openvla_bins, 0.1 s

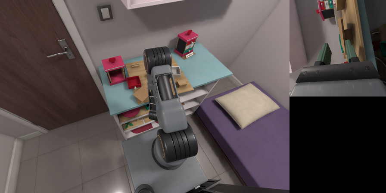R 131 -25 822, 35 -70 62, -1 66 75, 41. Base. Camera 1536, 0 -55 -83

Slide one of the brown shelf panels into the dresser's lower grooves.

129 128 128 128 128 128 111 128 128 128
